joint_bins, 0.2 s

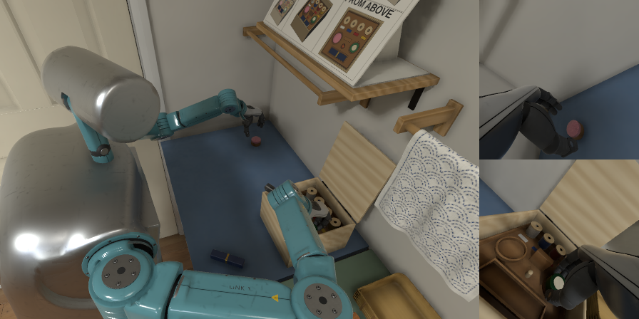R joints 99 38 -97 109 44 -76 84, 579 -147 96, 5 -2 -100, 100 -9 5, 31, tips 16 24 124, 21 69 125, 5 71 125. L joints 55 38 -28 94 22 -82 41, 651 346 108, 13 5 -99, -94 -32 -14, 61, tips 15 -9 124, 21 -85 125, 4 -85 125. Torso joints 209. Base. Camera 164 -501 807, 33 67 -67, 90 -43 2

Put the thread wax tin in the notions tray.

128 128 128 128 128 128 128 84 127 121 130 128 132 129 128 131 129 128 128 128 128 128 128 128 164 128 128 128 128 128 128 128 128 128 128 128 128 128
